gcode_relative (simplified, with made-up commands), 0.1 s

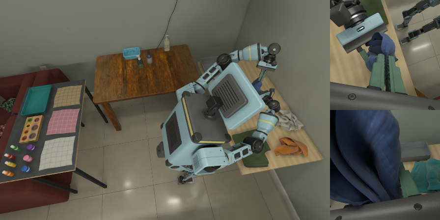R 528 245 1167, -23 96 -18, 97 24 1, 36. L 528 232 1286, -22 -41 -89, -87 48 0, 5. Base. Camera -221 -523 2207, 5 55 -83, 99 -14 -4

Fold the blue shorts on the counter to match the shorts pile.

T1 G91 G1 X0.0 Y-1.2 Z-0.2 A0.0 B0.0 C0.0 S31.4
T2 G91 G1 X0.0 Y0.0 Z0.0 A0.0 B0.0 C0.0 S0.0
